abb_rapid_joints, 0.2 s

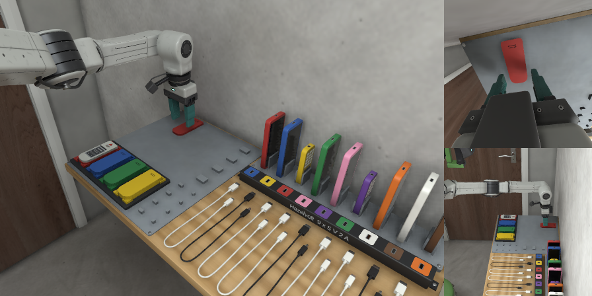R joints -47 66 70 39 -60 -82 10, 927 252 44, 4 0 -100, 0 -100 0, 55. Torso joints 510. Base. Camera 364 -412 544, 61 54 -58, 67 -74 2
MoveAbsJ [-46.8,66.3,69.5,39.4,-60.1,-81.7,9.9], vmax, fine, tool0;
g_MoveTo 55.4;
Set_torso [510.3];
Set_base [0.0,0.0,0.0];

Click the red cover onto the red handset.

MoveAbsJ [-44.4,66.2,68.5,34.7,-59.7,-79.1,11.8], vmax, fine, tool0;
